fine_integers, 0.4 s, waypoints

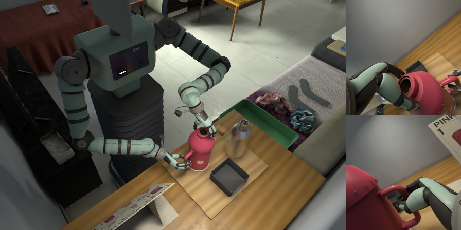R 462 23 932, 38 89 -26, 92 -40 0, 6, tips 13 30 105, 18 48 106, 3 48 105. L 452 107 1071, -1 1 -100, -96 -28 1, 67, tips 13 1 104, 18 -79 105, 4 -79 105. Base. Camera 860 -420 1924, -50 43 -75, 63 77 2
46169,2252,93206,-17327,-11339,-13257,550,1297,3023,10458,1780,4849,10584,311,4817,10482,45222,10677,107078,25175,-18788,-190,6724,1253,71,10447,1796,-7906,10544,358,-7921,10536,0,0,0

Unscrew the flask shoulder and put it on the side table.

46168,2288,93205,-17326,-11325,-13288,450,1260,3095,10422,1763,4704,10497,314,4749,10493,45216,10734,107084,15795,-27089,-153,6812,1266,112,10451,1797,-7947,10550,315,-7905,10536,5,-70,-3
